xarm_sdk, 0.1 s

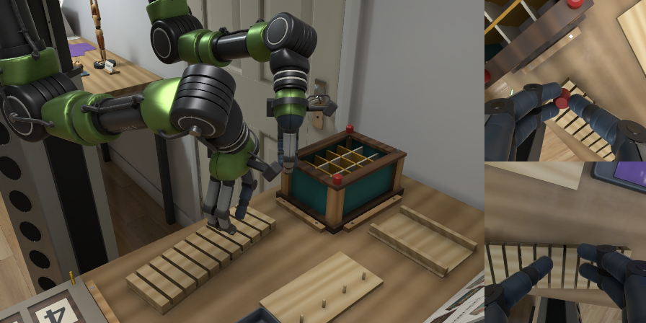R 466 -246 133, -3 -4 -100, -27 -96 4, 25, tips 0 -21 145, 12 20 146, -12 21 146. L 522 -75 149, 0 0 -100, 23 -97 0, 7, tips 0 12 145, 12 -12 146, -12 -13 146. Base. Camera 658 -795 566, -26 83 -49, 96 29 -2
right.set_servo_cartesian([465.5, -245.9, 133.2, 177.6, 1.1, -16.0])
right.set_gripper_position(170)
right.move_thumb(0.0, -21.4, 145.3)
right.move_index(11.5, 20.4, 146.1)
right.move_middle(-11.5, 21.3, 146.5)
left.set_servo_cartesian([522.1, -74.6, 148.6, 179.8, 0.0, 13.2])
left.set_gripper_position(48)
left.move_thumb(0.0, 11.7, 144.7)
left.move_index(11.5, -12.3, 146.2)
left.move_middle(-11.5, -12.8, 146.3)
base.move(0.0, 0.0, 0.0)

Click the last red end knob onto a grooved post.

right.set_servo_cartesian([466.1, -245.6, 133.1, 177.5, 1.1, -16.0])
right.move_thumb(0.0, -21.1, 144.9)
right.move_index(11.5, 20.9, 146.0)
right.move_middle(-11.5, 21.7, 146.4)
left.set_servo_cartesian([584.5, -22.5, 154.0, 180.0, -0.1, 17.7])
left.set_gripper_position(0)
left.move_thumb(0.0, 1.8, 140.7)
left.move_index(11.5, -2.7, 142.5)
left.move_middle(-11.5, -3.6, 142.5)
base.move(0.2, 0.0, 0.0)
